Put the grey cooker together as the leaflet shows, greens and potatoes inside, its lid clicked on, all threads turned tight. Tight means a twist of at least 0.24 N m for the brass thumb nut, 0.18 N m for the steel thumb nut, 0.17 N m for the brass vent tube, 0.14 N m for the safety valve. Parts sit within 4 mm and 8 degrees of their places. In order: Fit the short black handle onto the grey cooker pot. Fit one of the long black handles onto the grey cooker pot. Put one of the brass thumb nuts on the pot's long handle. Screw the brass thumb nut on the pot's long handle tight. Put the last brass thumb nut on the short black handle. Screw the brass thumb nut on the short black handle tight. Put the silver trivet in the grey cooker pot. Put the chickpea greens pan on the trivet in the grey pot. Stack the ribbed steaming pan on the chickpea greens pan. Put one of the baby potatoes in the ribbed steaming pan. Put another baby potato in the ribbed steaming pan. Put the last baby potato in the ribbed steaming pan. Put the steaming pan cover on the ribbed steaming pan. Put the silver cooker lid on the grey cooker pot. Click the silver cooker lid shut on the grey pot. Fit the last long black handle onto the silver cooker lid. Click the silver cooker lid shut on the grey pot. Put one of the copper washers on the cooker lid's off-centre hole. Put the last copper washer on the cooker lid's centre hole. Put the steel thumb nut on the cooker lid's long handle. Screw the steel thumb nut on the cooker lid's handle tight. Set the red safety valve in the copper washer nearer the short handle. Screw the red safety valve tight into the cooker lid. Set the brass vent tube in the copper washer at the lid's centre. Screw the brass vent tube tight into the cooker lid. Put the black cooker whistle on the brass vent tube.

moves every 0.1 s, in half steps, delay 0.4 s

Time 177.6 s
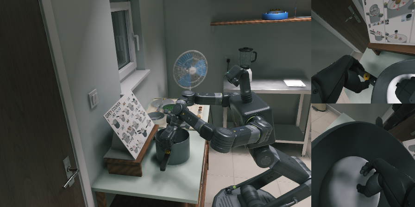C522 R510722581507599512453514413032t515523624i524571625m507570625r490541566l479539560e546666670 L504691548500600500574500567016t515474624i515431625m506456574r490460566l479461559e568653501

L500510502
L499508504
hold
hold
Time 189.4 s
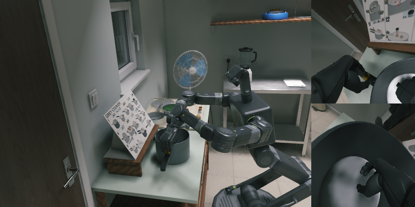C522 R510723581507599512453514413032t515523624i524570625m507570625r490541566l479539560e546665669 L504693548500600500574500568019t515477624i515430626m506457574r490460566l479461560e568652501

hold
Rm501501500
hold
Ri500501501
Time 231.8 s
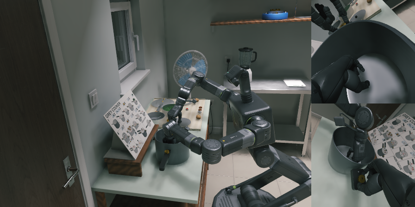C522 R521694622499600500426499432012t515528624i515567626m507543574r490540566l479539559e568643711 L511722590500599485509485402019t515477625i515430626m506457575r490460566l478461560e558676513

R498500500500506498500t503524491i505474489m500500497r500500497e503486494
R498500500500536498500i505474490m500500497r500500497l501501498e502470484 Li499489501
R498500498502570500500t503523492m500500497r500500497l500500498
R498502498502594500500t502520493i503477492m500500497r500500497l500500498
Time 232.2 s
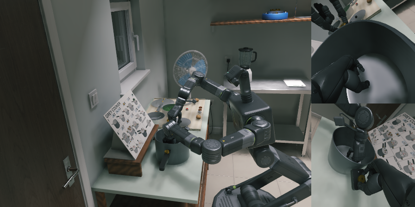C522 R521694622500600500426500432008t515531623i515564625m507543572r490540563l479539557e568643711 L511722590500599485509485402019t515477625i515430625m506457575r490460566l478461560e558676513

R498502498500608500500m500500497l500500498e480446423
R498502500500616500500t506520493i499479492m500500497r500501498l500501498
R496500499502620500500t506518494i502481493m500500497l500501498e473456387
R496502501502620500500t504515496i502484495m500501498r499501498e475466384 Li499490502
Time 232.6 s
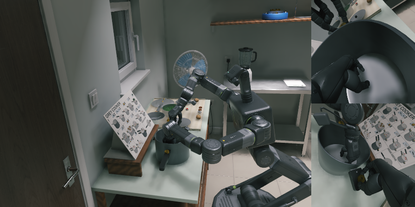C522 R521694622500600500409500460007t513531623i521563625m507543568r490540560l479540554e568638708 L511723590500599485509485402019t515477625i515429625m506457575r490460566l478461560e558676513

R496500501502622500500t502513497i501487496r499501499l500501499
R496500501502620498500t502512496i500489496m500501499e478496396
R496502499500620498500t502512497i500491498r500502499l500501499
R498500500500600500500t501507499i501495499r500501500
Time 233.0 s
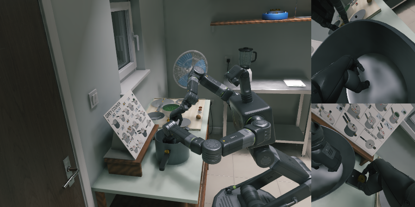C522 R521694622500600499408500539008t516530624i517563625m507543564r491541558l479541552e564628690 L511723590500599485509485402019t515477625i515429625m506457575r490460566l478461560e558676513

R498500502500556500500t501501500i501499500r500499500l500499500 Li498491503
R498498502500512498500t501499500i501500500m500500501
R498500502500478498500t501499500i500501500 Li498491502
R496500499500446500500t501499500i500502500e512486530
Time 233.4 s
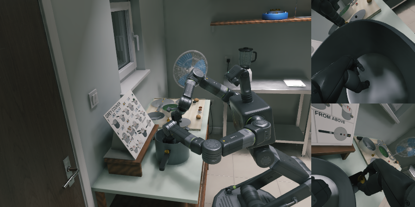C522 R520694622500600500468500595010t515528624i515563625m507545563r490542556l478542551e559627669 L511723589500599485509485402020t515477625i515428625m506457575r490460566l478461560e558676513

R496500499498416500500t500498500i500503500
R498500500500398500500t500496500i500504500
R500500500500390500500t500497500i500502500e520500592
R500500498498388500500i500502500m500499502r500500502l501500501
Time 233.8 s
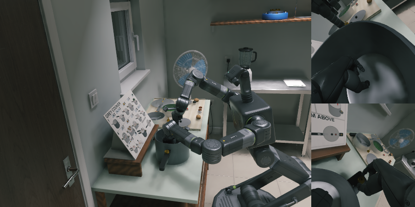C522 R521694622500600500471500596013t515526624i516564625m507545564r490541557l478541551e558628666 L511722590500599485509485402019t515477625i515430627m506457575r490460566l478461560e558676513

R498500500498388500500m500499505r500499504l501499503e524522602 L501538490i499490500
R498502500498388500500i499502500m499500506
R500500500500388500500t499501500m499500506r500500506l500499506
R500500500500392500500t499506500i499496500m500500506r500500506l500499506e522554588
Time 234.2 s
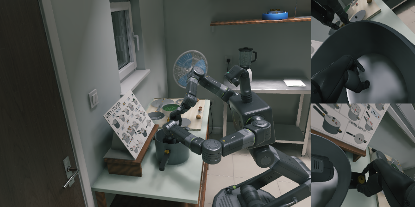C522 R520694622500600500415500553018t516523624i516568625m507545564r490541557l478541551e561626680 L511722590500599485509485402019t515477625i515430626m506457575r490460566l478461560e558676513

R500500500498398500500 L502536488
R498500498498412500500t500505500i500495500
R496502497498446500500t501506498i501494498l501500500 L502538488
R496504497498488498500t502514496i503485495m500500497r500501498l501501498
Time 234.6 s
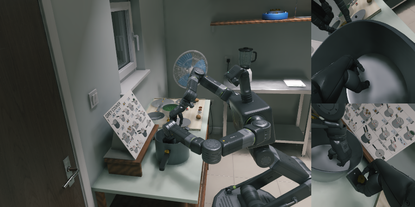C522 R521694622500600501403500476018t515523624i515570625m506544571r490540563l478539557e566633701 L511723590500599485509485402019t515477625i515430625m506457575r490460566l478461560e558676513

R498504498498536498500t502516495i503483494r500500497e502476486 Li499490502
R500502498500570498500t502522492i504478492m500500497r500500497l501500497
R500502498500594500500t503524491i504476491m500500497r500500497l500500497
R498502498500608500500t503524491i503475490m500500497r500500497e479444416
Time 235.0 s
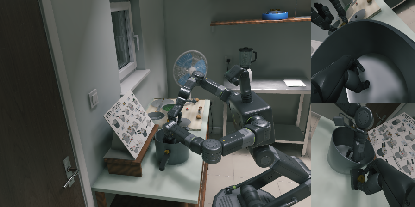C522 R521694622499600500426500432010t515530624i515565625m507544574r490540566l479539559e568643711 L511723590500599485509485402019t515477625i515430625m506457575r490460566l478461560e558676513

R496502497502618500500t505524491m500500497r500500497l500500498
R496500499502620498500t507524491m500500497r500500497l500501498e473452383
R496502501502622500500t506523492i504478492m500500497l500501498 Li498489503
R496500501502622500500t505521492i504480493m500500497r500501497l500501498
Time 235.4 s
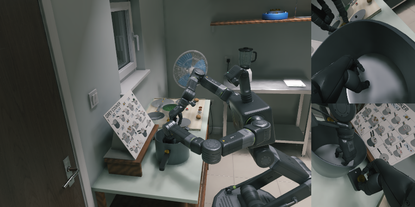C522 R521694622500600499403500477007t513532623i520564625m507544570r490540562l479540556e567636705 L511723590500599485509485402019t515477625i515430625m506457575r490460566l478461560e558676513

R496502501502622500500t503519494i503483495m500500497l500501498e476498394
R494502501502622498500t503517494i501485495m500501498
R494500501502600498500t502510498i500492498
R496500501502558498500t501501500i501499500m500500501r500500501l500499501 Li499490500
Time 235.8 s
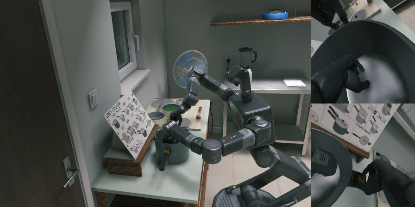C522 R521694622500600499418500557008t515530624i516563624m507544566r490540559l478540553e563627684 L511722590500599485509485402019t515477625i515430626m506457575r490460566l478461560e558676513

R496498501500512500500t501500500i502501500
R496500501500478500500t501500500i501502500 L501540490i499490500
R496500501500448500500t501499500i500502500m500500501e512486530 L501538490
R498500500500418500500t502499500i500503500
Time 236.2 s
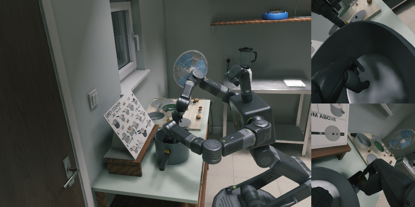C522 R521694622500600500479500598010t514529624i516563625m507544563r490541557l478541552e558628666 L512722589500599485509485401019t515477625i515429627m506457575r490460566l478461560e558676513

R498500500500396500500t501498500i500502500
R500500500500390500500t500498499i500500499e522496592
R500500500498388500500t500499499i500499500
R500500500498390498500t500498500i499501500m500499503r500500502l501500502
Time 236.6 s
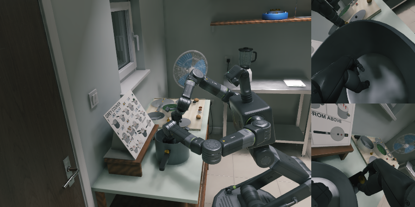C522 R520694622500600500458500591013t515526624i517566625m507544565r490541558l478540553e559627667 L511722590500599485509485402019t515477625i515429625m506457575r490460566l478461560e558676513

R500502500500390498500i499503501m500500506r500499504l500500503e524536604
R500500500500388500500m499500506l500499503 Li499491501
R500500498498390500500i499502500m499500505r500498503l500500502
R498500500498398500500i499501500r500500502l500500502e518556573
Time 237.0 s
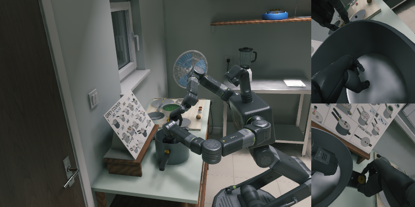C522 R520694622500600500406500535016t515525624i517566625m507544565r490541558l478540553e563627685 L511722590500599485509485402019t515477625i515429625m506457575r490460566l478461560e558676513

R496500499498412500500m500500502r500500502
R496500497496446499500r500500502l500500502 Li499490502
Rm500500501r500500502
Rr500501502l501499502
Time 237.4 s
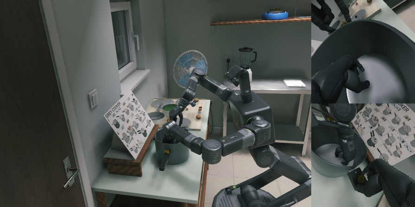C522 R521694622500600501409501460018t515523624i516569625m506543572r490539562l478540556e567636704 L511723590500599485509485402019t515477625i515430625m506457575r490460566l478461560e558676513

hold
R500500498500500500500 Li499490503
hold
hold
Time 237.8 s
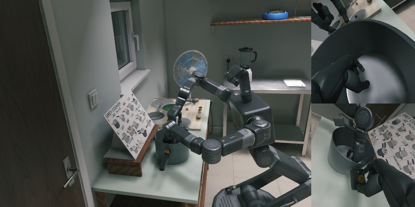C522 R520694622500600500426500432019t515523624i515570625m506543574r490539565l478540559e568643711 L511723590500599485509485402019t515477625i515430625m506457575r490460566l478461560e558676513

Li498489502
Li498489501
hold
hold
hold
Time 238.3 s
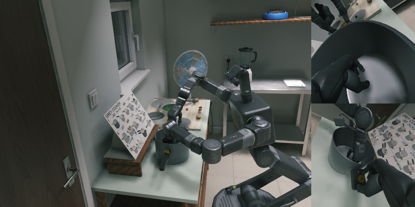C522 R521694622500600500426499432019t515523624i515570625m506543574r491540566l479539559e568643711 L511722590500599485509485402019t515477625i515430626m506457575r490460566l478461560e558676513

hold
Li499489501
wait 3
R498502498t500503500i500497500
R498504498
Rt500512497i501488497m500500498r500500498l500500499 Li499489501
Rt500503500i500496500m500501501r499500500l500500501
Ri500499500l500500501
Rt501509498i502489497m500500499r500500499l500500499 Li498489501
Rt502520493i503479492m500500497r500500497l501500497
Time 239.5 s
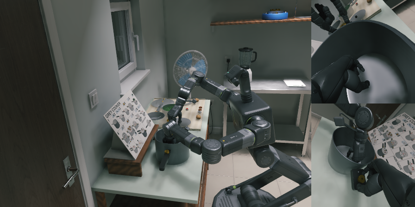C522 R521694622500600500426499432016t515525624i515568625m506543574r491540566l479539559e568643711 L511722590500599485509485402019t515477625i515430625m506457575r490460566l478461560e558676513

R498500498500506498500t503524491i504475490
R498500498500536498500m500500497r500500497l501501497
R498500498502570500500t503524491i504475490m500500497r500500497e497454465
R500500498502594500500m500500497l500500498
R498500498502608500500m500500497r500500497l500500498e481440419 Li499489503
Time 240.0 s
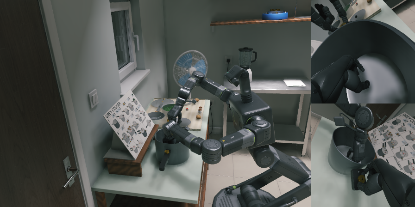C522 R521694622500600500426499432009t515530623i516564625m506544572r490540564l479539558e568643711 L511723590501599485509485402019t515477625i515429625m506457575r490460566l478461560e558676513

R499500496502616500500t507524491m500500497l500500498
R496500497502620500500t510524491i495476489m500500497r500501497l500501498e475450386 L502538488
R496500499502622500500
R496500501502622500500t513524491m500501498l500501498
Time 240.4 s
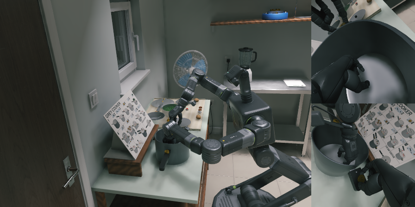C522 R521694622500600500405500468007t512531623i523562625m506544568r490540561l479540555e567636705 L511723590501599484509484402019t515477625i515430624m506457575r490460566l478461560e558676513

R496500501502622500500e478498396
R496500501502620498500t514524491i495478490m500501498r500501499l500501499
R496498501502600498500t507514496i495485494m500500499
R496498501500556498500t498502500i499499500m500499501r500500501l500500501
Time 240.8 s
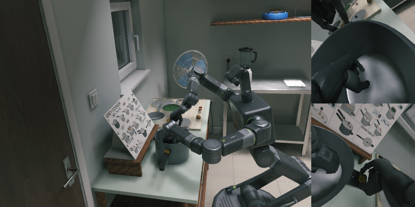C522 R521694622500600499413500549006t510531623i525560624m506544565r490541558l478540553e562627684 L511722590500599485509485402019t515477625i515429626m506457575r490460566l478461560e558676513

R498498502500512500500t496500499i501501500r500499501
R500498502500478500500t497500499i503501500e507490509 Li498489501
R500498502500448500500t499499499i502502500 L501538490
R498500502500418498500
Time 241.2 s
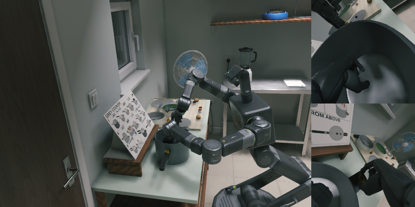C522 R521694622500600500475500597008t515530624i524561625m506545563r490541557l478542551e558628666 L511722590500599485509485402019t515477625i515429626m506457575r490460566l478461560e558676513

R498500500500398498500t501496500i498504500m500500503r500500502l501499502e518490575 L501538490
R498500500500390500500t501495500i497502500
R500500500498388500500t501496500i498500500e523508598 Li498490501
R500500500498388500500t502499501i497502501m500500504r500500503l500500502
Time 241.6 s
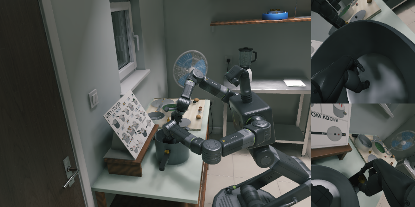C522 R520694622500600500465500594011t511527623i525563625m506544564r490540558l478541552e559627667 L511722590500599485509485402019t515477625i515429626m506457575r490460566l478461560e558676513

R500500498498388500500i496503501m500500505r500500504
R500502498498388500500t502501501i494504500m500500505r500500504e525548600
R498502500498392500500t502504500i494498499m500500504r500500504l500499504 Li499490501
R498500500498398500500t501506500i496496500
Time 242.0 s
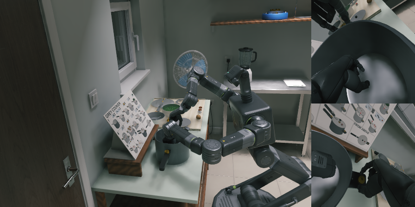C522 R520694622500600500411500545017t512523623i523565625m506544567r490540560l479540554e563627684 L511722590500599485509485402019t515477625i515429626m506457575r490460566l478461560e558676513

R496500499498410500500
R496502499498446500500i500498499
R498504500498488500500t501509498i502490497m500500498r500500498l501500499e503502505
R498504498500536498500t501510497i502489496m500500497r500500497l501501497
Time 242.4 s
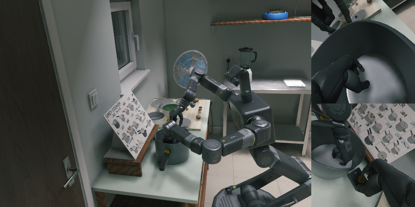C522 R521694621500600501405500468017t514524624i517568625m506544573r490540564l478540557e567636704 L511722590500599485509485402019t515477625i515430625m506457575r490460566l478461560e558676513

R501502496500570498500t502515495i503484495m500500497
R498502498500594500500t503522492i503477491m500500497r500500497l501500497
R498500498500608500500t504523492i503477491m500500497r500500497l500500498e481444421
R496500497502618500500t504525491i504475490m500500497l500500498 Li499489502
